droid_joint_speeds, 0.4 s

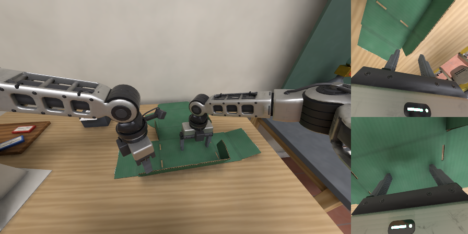R joints 87 23 -108 79 91 -71 50, 494 -101 15, 0 0 -100, 12 -99 0, 100. L joints 103 33 -107 118 94 -73 23, 359 80 116, 2 -5 -100, -87 -49 1, 50. Torso joints 364. Base. Camera 123 -3 469, 78 -3 -62, -4 -100 0

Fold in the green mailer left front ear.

[0.00, 0.00, 0.00, 0.00, 0.00, 0.00, 0.00, 0.09, -0.12, -0.05, -0.18, 0.49, -0.47, 0.03, -0.21, 0.55, 0.000, 0.000, 0.000, 0.000]
